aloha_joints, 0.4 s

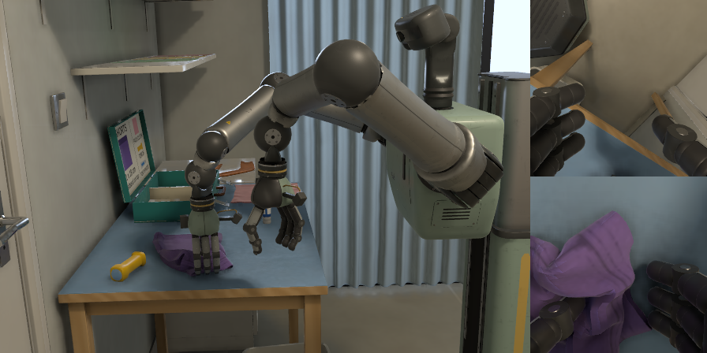R joints 112 10 -127 81 -61 27 61, 599 -83 802, -1 0 -100, -16 99 0, 50, tips 0 -36 144, 23 31 147, 0 31 146, -23 31 146. L joints 131 32 -112 124 -71 27 35, 432 129 932, 3 0 -100, 82 57 3, 54, tips 0 37 145, 23 -35 147, 0 -35 147, -23 -35 147. Torso joints 587. Base. Camera 439 1238 1352, 0 -97 -24, -100 0 -3
[2.293, 0.554, -1.960, 2.161, -1.242, 0.474, 0.605, 0.43, 0.000, 0.037, 0.145, 0.023, -0.035, 0.147, 0.000, -0.035, 0.147, -0.023, -0.035, 0.147, 1.958, 0.176, -2.214, 1.410, -1.064, 0.465, 1.071, 0.40, 0.000, -0.036, 0.144, 0.023, 0.031, 0.147, 0.000, 0.031, 0.146, -0.023, 0.031, 0.146, 0.587, 0.000, 0.000, 0.000]

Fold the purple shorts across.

[2.293, 0.554, -1.960, 2.162, -1.242, 0.474, 0.605, 0.42, 0.000, 0.036, 0.145, 0.023, -0.035, 0.147, 0.000, -0.035, 0.147, -0.023, -0.035, 0.147, 1.985, 0.182, -2.204, 1.414, -1.084, 0.485, 1.064, 0.40, 0.000, -0.036, 0.145, 0.023, 0.031, 0.147, 0.000, 0.032, 0.146, -0.023, 0.032, 0.146, 0.587, 0.000, 0.000, 0.000]
